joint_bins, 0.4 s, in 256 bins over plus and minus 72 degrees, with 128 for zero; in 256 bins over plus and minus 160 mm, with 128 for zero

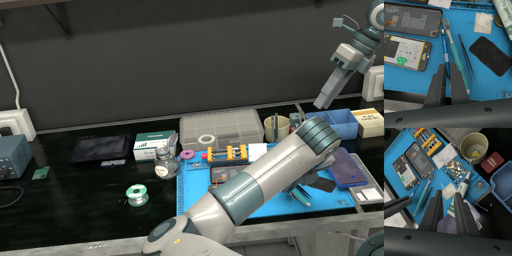R joints 72 97 -71 123 101 -61 -148, 469 -468 186, 37 33 -87, -7 -92 -38, 24. L joints 58 -10 -85 106 -147 98 73, 449 -260 49, 41 -30 -86, -52 -85 5, 9. Torso joints 664. Camera 71 391 690, 63 -58 -51, -72 -68 -12

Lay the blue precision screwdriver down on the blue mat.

128 128 128 128 128 128 128 48 134 126 118 122 135 123 140 0 128
